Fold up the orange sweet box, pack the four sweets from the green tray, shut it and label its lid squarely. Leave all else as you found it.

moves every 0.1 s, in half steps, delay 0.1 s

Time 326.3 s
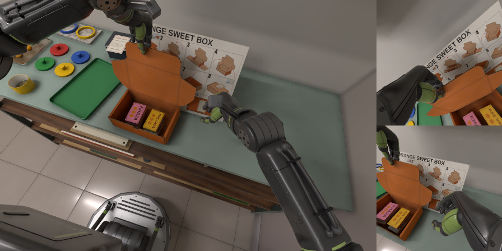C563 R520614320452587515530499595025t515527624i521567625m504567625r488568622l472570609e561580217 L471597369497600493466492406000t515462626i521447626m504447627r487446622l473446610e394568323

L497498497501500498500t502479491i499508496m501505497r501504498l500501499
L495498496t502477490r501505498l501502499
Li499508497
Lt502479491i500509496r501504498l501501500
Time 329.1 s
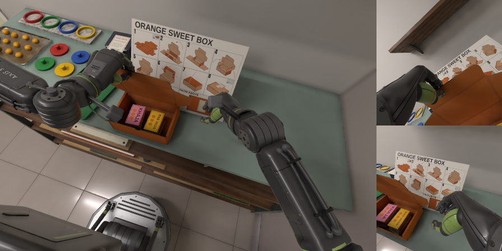C563 R520614320452587515530499595025t515527624i521567625m504567625r488568622l472570609e561580217 L462598343522577560473564428000t515461624i522447625m504448625r487448622l473447610e373571325

L482524465534498488500e532520506
L485526470534498486500e538522506
L489520477529500489500t502480492i498511496m500503499l501503499
L492514485520500492500
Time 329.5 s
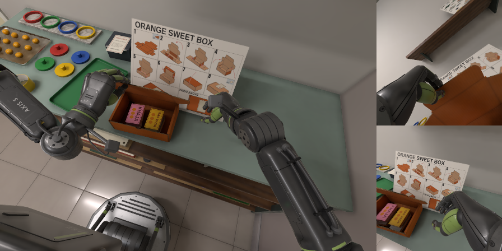C563 R520614321452587515530499595025t515527624i521567625m504567625r488568622l472570609e561579217 L459602335529557577480582447000t516460624i522447626m504448625r487449622l473446610e379574326

L499512491510500495500e513534506
L506510487508504496500e491604514
L497508495510500495500e472668508
L486506504512494496500e474642496
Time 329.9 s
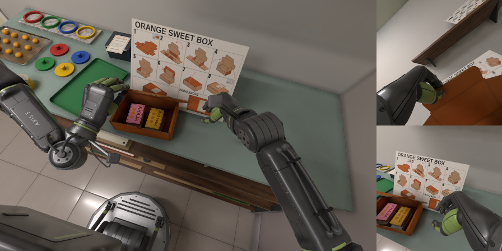C563 R520614320452587515530499596025t515527624i521567625m504567625r488568622l472570609e561579217 L459604332533547582482588456000t515460624i520446626m504448626r487449622l473447610e380585328

L484508503512494496500e488574492
L492506497e499526496
L496504499505498497500e503514497
L497502503503498499500e503504499
